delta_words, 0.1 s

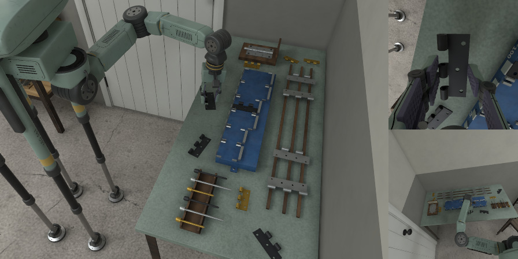R 60 792 878, -7 100 0, 100 7 6, 41. Base. Camera 869, 0 75 67, 100 0 0

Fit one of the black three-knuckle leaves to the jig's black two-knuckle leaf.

R right 47 up 4 away 5 ccw 21 close 9
